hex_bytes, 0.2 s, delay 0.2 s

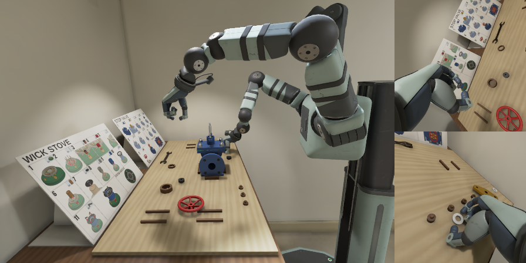R 123 406 1085, -35 93 -13, -34 1 94, 20, tips 13 16 91, 14 62 92, 5 37 62, -8 34 55. L -75 119 639, 1 100 0, 87 -1 -50, 11, tips 14 -22 91, 14 -57 92, 5 -36 62, -8 -34 55. Base. Camera 417, -2 24 97, 100 6 0

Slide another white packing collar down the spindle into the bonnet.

800800800800800800D0280883A7FE8077CC7FD800800800800800800800800800800800800DB7800800800800800800800800800800800800800800800
